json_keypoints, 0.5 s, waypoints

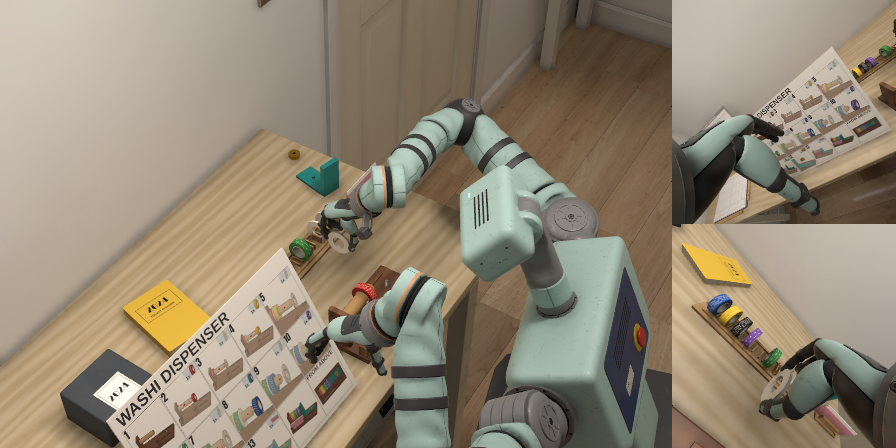R 571 -134 96, 1 0 -100, 97 -25 1, 29, tips 13 10 104, 12 66 105, 5 37 54. L 404 299 317, 0 0 -100, -100 0 0, 81, tips 13 10 103, 18 -89 104, 3 -90 105. Base. Camera 92 1209 1533, 24 -67 -70, -95 -32 -1
{"right": {"points": [569.6, -134.0, 216.3, 547.0, -127.7, 96.1, 594.5, -140.1, 96.5], "thumb": [12.9, 9.7, 104.3], "index": [11.9, 66.0, 105.3], "middle": [5.1, 36.8, 53.8]}, "left": {"points": [404.4, 299.7, 436.7, 353.9, 299.4, 316.8, 454.5, 299.5, 316.6], "thumb": [12.7, 10.4, 103.3], "index": [17.8, -89.1, 104.3], "middle": [3.4, -89.6, 105.2]}, "base": [0.0, 0.0, 0.000]}

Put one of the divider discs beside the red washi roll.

{"right": {"points": [487.3, -79.7, 196.1, 470.8, -75.3, 76.1, 503.7, -83.9, 76.1], "thumb": [13.8, 23.8, 102.4], "index": [13.6, 51.2, 103.1], "middle": [5.1, 37.8, 52.9]}, "left": {"points": [404.3, 299.9, 436.6, 353.8, 299.7, 316.7, 454.4, 299.8, 316.6]}, "base": [0.0, -0.1, 0.000]}
